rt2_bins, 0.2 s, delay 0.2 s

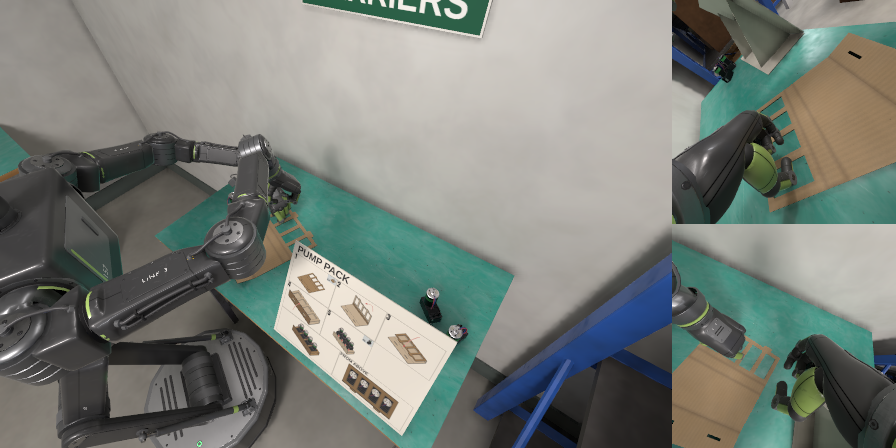R 524 73 1008, -34 0 -94, 94 3 -34, 10, tips 17 29 106, 18 65 108, 6 43 75, -10 40 67, -21 39 60. L 523 190 827, -1 0 -100, -10 100 0, 11, tips 18 -28 106, 17 -65 108, 6 -43 74, -10 -40 66, -21 -39 59. Base. Camera 374 -597 1675, 29 58 -76, 87 -49 -5

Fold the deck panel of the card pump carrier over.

0 128 128 128 128 129 128 228 128 128 128 128 128 128 128 128 128 128 128 128 128 128 128 128 128 128 128 128 128 225 128 128 128 128 128 128 128 128 128 128 128 128 128 128 128 128 128 128
